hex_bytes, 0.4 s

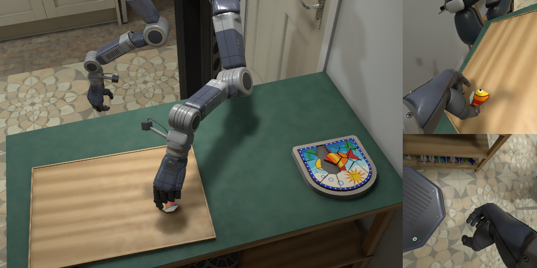R -425 1440 1517, 27 83 49, -40 56 -72, 32, tips 15 23 124, 21 70 125, 4 70 125, -12 70 122, -28 73 109. L -115 1106 783, -1 100 0, 37 0 93, 36, tips 15 -12 125, 15 -82 125, 6 -44 74, -10 -40 66, -21 -39 60. Base. Camera 1984, -1 74 68, 100 2 0

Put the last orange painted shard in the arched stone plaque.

800800800800800800AC08008008008008008008008008008008008008008008008007EF8C58067EB814A05800800800800800800800800800800800800800800800800800800
